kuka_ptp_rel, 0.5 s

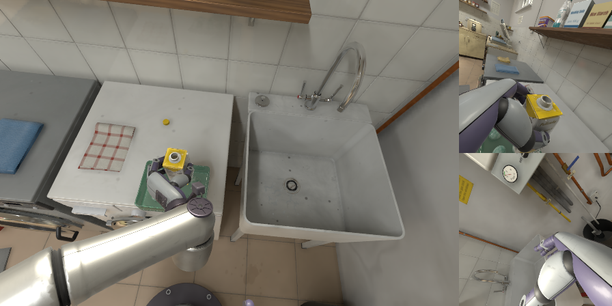R joints -58 -1 130 97 -83 35, 365 -159 1157, 98 17 -13, 11 -92 -39, 106, tips 16 -12 136, 28 115 137, 6 116 138, -18 116 134. L joints -30 35 91 94 -79 0, 587 170 1044, 83 12 -55, 13 -99 -2, 49, tips 18 -18 137, 25 -84 138, 5 -83 138, -15 -82 133. Camera 392 -26 1593, 46 12 -88, 37 -93 6

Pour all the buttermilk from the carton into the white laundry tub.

R: PTP_REL {A1 0.05, A2 -0.01, A3 0.00, A4 -0.02, A5 0.04, A6 -0.01}
L: PTP_REL {A1 8.23, A2 -3.47, A3 4.82, A4 5.34, A5 -12.79, A6 10.42}
L: GRIP(34.4)
